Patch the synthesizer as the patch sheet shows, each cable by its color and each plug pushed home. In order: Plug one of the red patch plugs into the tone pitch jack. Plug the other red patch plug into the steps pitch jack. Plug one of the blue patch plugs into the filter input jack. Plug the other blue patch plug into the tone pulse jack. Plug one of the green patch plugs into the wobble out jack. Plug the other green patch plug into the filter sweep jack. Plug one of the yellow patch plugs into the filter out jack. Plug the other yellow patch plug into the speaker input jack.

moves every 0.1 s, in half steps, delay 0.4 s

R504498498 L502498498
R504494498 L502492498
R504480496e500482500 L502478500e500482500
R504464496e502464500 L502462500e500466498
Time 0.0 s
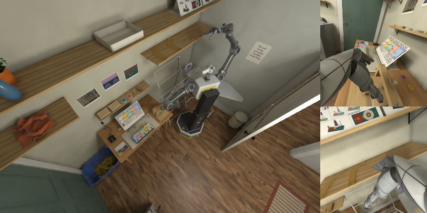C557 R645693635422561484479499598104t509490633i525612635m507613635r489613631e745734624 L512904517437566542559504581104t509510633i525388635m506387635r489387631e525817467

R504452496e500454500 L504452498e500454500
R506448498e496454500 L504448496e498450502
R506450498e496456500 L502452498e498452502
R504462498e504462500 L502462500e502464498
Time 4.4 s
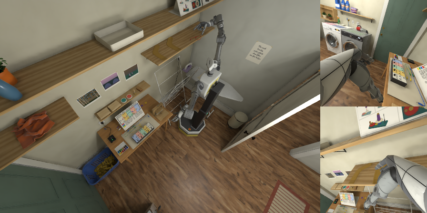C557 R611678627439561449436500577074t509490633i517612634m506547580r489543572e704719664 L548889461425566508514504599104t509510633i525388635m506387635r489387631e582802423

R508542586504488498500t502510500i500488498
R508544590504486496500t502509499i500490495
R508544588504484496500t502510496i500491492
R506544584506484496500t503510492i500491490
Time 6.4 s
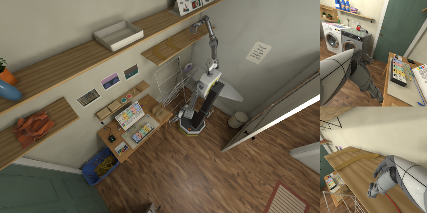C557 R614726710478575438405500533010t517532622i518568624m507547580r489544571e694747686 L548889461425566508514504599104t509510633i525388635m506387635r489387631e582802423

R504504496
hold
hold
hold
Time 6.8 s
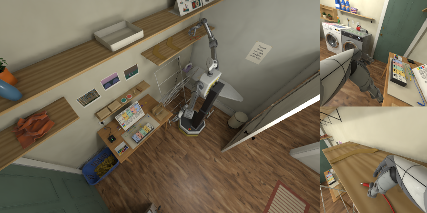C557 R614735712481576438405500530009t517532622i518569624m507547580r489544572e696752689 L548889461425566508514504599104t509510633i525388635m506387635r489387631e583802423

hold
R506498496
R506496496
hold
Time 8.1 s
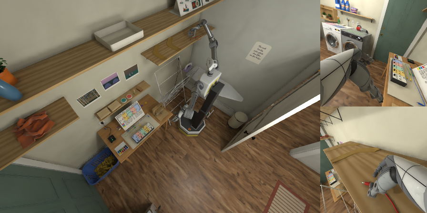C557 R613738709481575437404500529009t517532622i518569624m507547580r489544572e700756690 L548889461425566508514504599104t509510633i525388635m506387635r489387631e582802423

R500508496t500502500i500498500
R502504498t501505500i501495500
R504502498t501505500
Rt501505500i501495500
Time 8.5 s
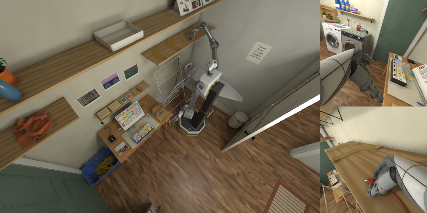C557 R612743706480573435404500529009t517532622i518569624m507547580r489544572e704759691 L548889461425566508514504599104t509510633i525388635m506387635r489387631e582802423

R504498498t501505500i500495500
R502498498t501505500i500495500
R502498498t500502500i500497500
Rt500504498i501496497r500500499
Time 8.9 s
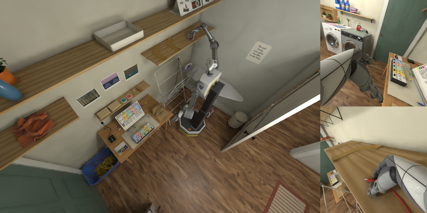C557 R612744706480573435404500529003t517537622i519565624m507547580r489544572e704760691 L548889461425566508514504599104t509510633i525388635m506387635r489387631e582802423

Rt501508496i502491495m500500497r500500497
Rt501512495i502488493
Rt501511496m500500497r500500497
Rt501510497i502491496m500500497r500500497
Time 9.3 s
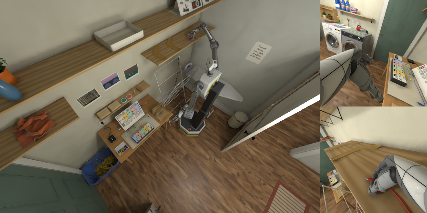C557 R612744706480573435404500529000t518540623i519562625m507547580r489544572e704760691 L548889461425566508514504599104t509510633i525388635m506387635r489387631e582802423

R504492498t500506498i501495498m500500497r500500497
R504482498t500505498m500500497r500500497
R502468496t500505498m500500497r500501497
R500452492t500505498m500500497r500501497
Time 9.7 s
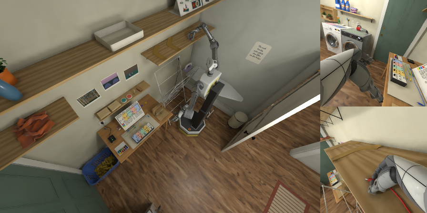C557 R612744706480573435404500529000t518541622i519561623m507547577r489544569e704760691 L548889461425566508514504599104t509510633i525388635m506387635r489387631e582802423

R501444484506494504500e475466487
R501446476515486513500t500506498m500500497r500501497
R501454468523482517500
R502462464525480519500
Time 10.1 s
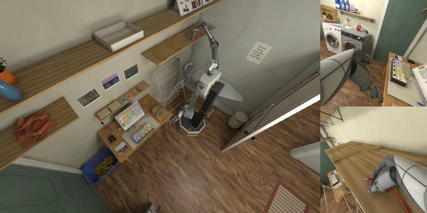C557 R612739706480573435404500529000t518541622i519561623m507547573r489544564e700756690 L548889461425566508514505599104t509510633i525388635m506387635r489387631e583802423

R502470462523478519500t500505498m500501498r500501499
R502476462523478519500
R502480462523478519500
R502482460523480519500
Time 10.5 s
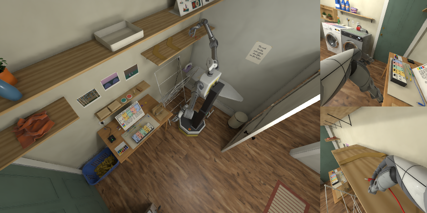C557 R611729701480579442402488518000t518541622i519561623m507547569r489545561e698752689 L548889461425566508514504599104t509510633i525388635m506387635r489387631e582802423

R502484458523480519500
R502486460523478519500
R502488460523478519500
R502488460523478519500e504502500
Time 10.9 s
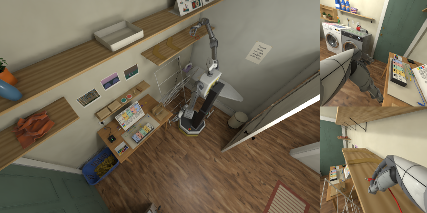C557 R611724693476586454404473499000t518541622i519561623m507548568r489546560e699752689 L548889461425566508514504599104t509510633i525388635m506387635r489387631e582802423

R502490462525480519500
R504490462525480519500
R504490462523478519500
R502492462523478519500
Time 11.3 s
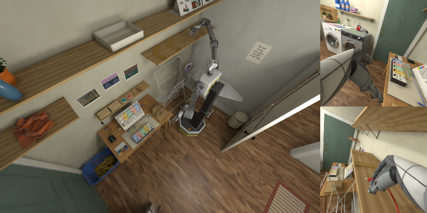C557 R610722686471589464409463480000t518541622i519561623m507548568r489546560e699753689 L548889461425566508514504599104t509510633i525388635m506387635r489387631e582802423

R502492462523478519500t500506498
R502490462523478519500
R504492462523478519500
R504492462523480517500
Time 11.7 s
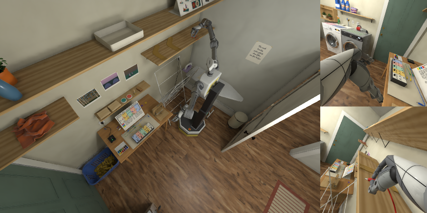C557 R610720678462590478422456456000t518541622i519561623m507548568r489546560e699754689 L548889461425566508514504599104t509510633i525388635m506387635r489387631e582802423

R504492462523480517500e494500500
R504492462523478519500e494500500
R504492464523478519500
R504492464523480519500
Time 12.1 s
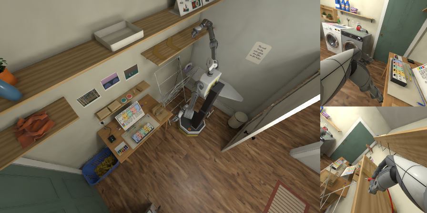C557 R609718671453587486435455439000t518541622i519561623m507548568r489546560e698755690 L548889461425566508514504599104t509510633i525388635m506387635r489387631e582802423

R502492462523480519500
R502492462523478519500
R504492460525478519500t500506497
R504492460525478517500
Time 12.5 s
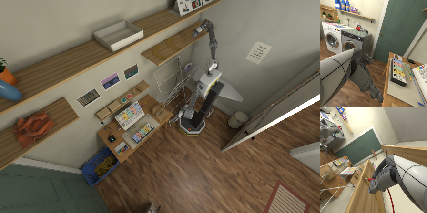C557 R609717663443582493452460422000t518541622i519561623m507548568r489546560e696755690 L548889461425566508514504599104t509510633i525388635m506387635r489387631e582802423

R504492458523478517500
R502492458523478519500
R502492458523480519500e482496497
R502492458523480519500t500506498i501496498e482494497
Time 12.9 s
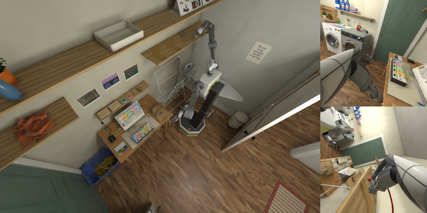C557 R608715654431573499472472408000t518541622i519561623m507548568r489546560e692755690 L548889461425566508514504599104t509510633i525388635m506387635r489387631e582802423

R504492460521482517500e480494497
R503492466517484513500
R503494478512490508500t500506497i500495498
R503496488504494504500t500506497
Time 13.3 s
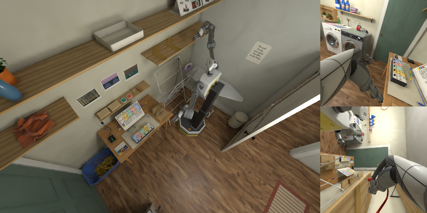C557 R607713645422563499490487401000t518541622i519561623m507548568r489546560e688755690 L548889461425566508514504599104t509510633i525388635m506387635r489387631e582802423

Rt500506497
Rt500506498
R506500502t500506498
Rt500506498
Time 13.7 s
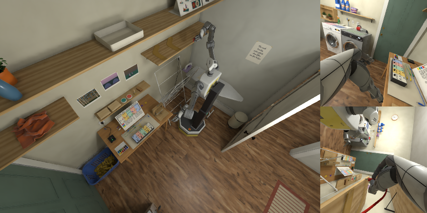C557 R607711639417556498500498400000t518541622i519561623m507548568r489546560e684754689 L548889461425566508514504599104t509510633i525388635m506387635r489387631e582802423

Rt500506497
Rt500506497
Rt500506498
Rt500506498
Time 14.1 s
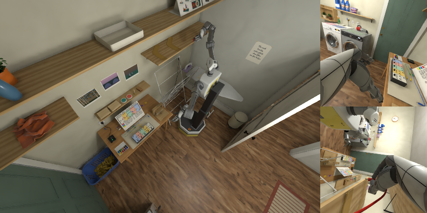C557 R607711639417556497501497400000t518541622i519561623m507548568r489546560e684754689 L548889461425566508514504599104t509510633i525388635m506387635r489387631e582802423

Rt500506498
Rt500506497 B498503500
Rt500506497 B495510500
Rt500506498 B490520500
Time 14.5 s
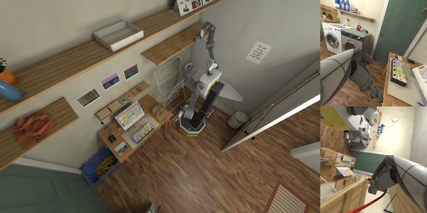C557 R607711639417556497501497400000t518541622i519561623m507548568r489546560e684754689 L548889461425566508514504599104t509510633i525388635m506387635r489387631e582802423

Rt500506498 B485529500
Rt500506498 B480537500
Rt500506497 B476544500
Rt500506497 B473550500
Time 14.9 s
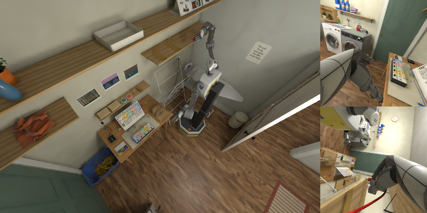C557 R606711638417555497501497400000t518541622i519561623m507548568r489546560e683754684 L547889459425566507514505599104t509510633i525388635m506387635r489387631e581802418

Rt500506497 B471554500
Rt500506498 B469558500
Rt500506498 B468560500
B468560500
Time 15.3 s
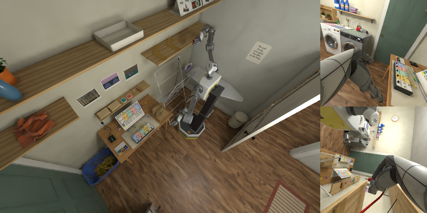C557 R601711617417555497501497400000t518541622i519561623m507548568r489546560e677754664 L542889439425566508514505599104t509510633i525388635m506387635r489387631e575802398

B469558500
B471554500
B473550500
B477543500
